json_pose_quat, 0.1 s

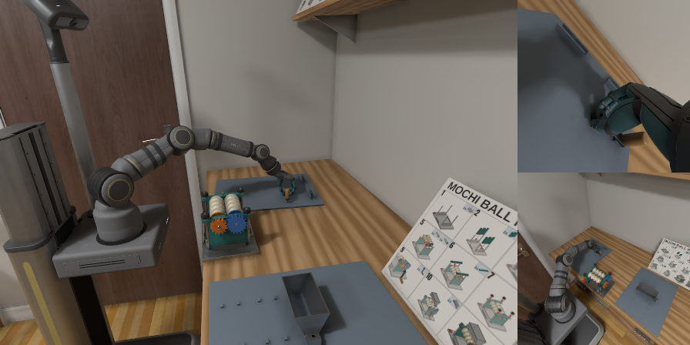R 647 249 842, -1 0 -100, 100 -5 -1, 13, tips 13 26 104, 19 53 105, 5 51 105. Base. Camera 405 -881 1391, 11 92 -37, 99 -13 -5
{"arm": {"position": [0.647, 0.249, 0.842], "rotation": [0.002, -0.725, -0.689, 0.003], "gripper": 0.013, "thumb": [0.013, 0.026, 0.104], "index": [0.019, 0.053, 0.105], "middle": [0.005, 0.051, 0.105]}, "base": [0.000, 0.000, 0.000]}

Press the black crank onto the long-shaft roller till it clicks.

{"arm": {"gripper": 0.000, "thumb": [0.015, 0.048, 0.096], "index": [0.018, 0.043, 0.101], "middle": [0.005, 0.041, 0.101]}}
